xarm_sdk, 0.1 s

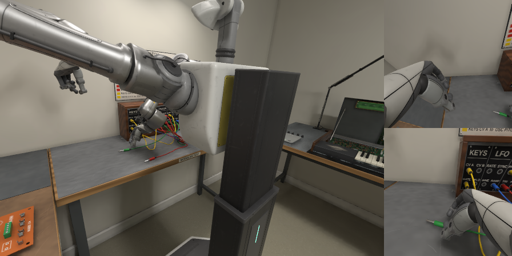R 532 158 41, 11 52 -85, 98 -22 0, 4, tips 17 36 122, 18 66 124, 7 47 80, -11 43 71. L 500 375 335, 12 -23 -97, -89 -47 0, 5, tips 17 -35 122, 18 -66 124, 7 -47 80, -11 -43 71. Base. Camera -346 495 451, 70 -64 -32, -65 -75 6
right.set_servo_cartesian([532.4, 158.1, 40.5, -179.9, -32.0, 77.5])
right.set_gripper_position(36)
right.move_thumb(17.3, 35.8, 121.9)
right.move_index(18.3, 66.1, 123.7)
right.move_middle(6.5, 46.5, 79.8)
right.move_ring(-11.1, 43.4, 71.1)
left.set_servo_cartesian([499.7, 374.6, 335.4, -180.0, -15.1, -62.3])
left.set_gripper_position(40)
left.move_thumb(17.2, -35.3, 122.3)
left.move_index(18.4, -66.3, 123.9)
left.move_middle(7.0, -46.5, 79.9)
left.move_ring(-10.5, -43.1, 71.5)
base.move(0.0, 0.0, 0.0)

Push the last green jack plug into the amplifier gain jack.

right.set_servo_cartesian([535.4, 173.4, 19.5, -180.0, -32.1, 77.5])
right.set_gripper_position(37)
right.move_thumb(17.4, 35.8, 122.3)
right.move_index(17.9, 65.7, 123.5)
right.move_middle(6.2, 47.1, 79.9)
right.move_ring(-11.2, 43.6, 70.7)
left.set_servo_cartesian([499.4, 375.4, 335.3, -180.0, -15.1, -62.3])
left.set_gripper_position(39)
left.move_thumb(17.0, -35.5, 122.2)
left.move_index(18.3, -65.9, 123.8)
left.move_middle(7.0, -46.7, 79.9)
left.move_ring(-10.6, -43.2, 71.2)
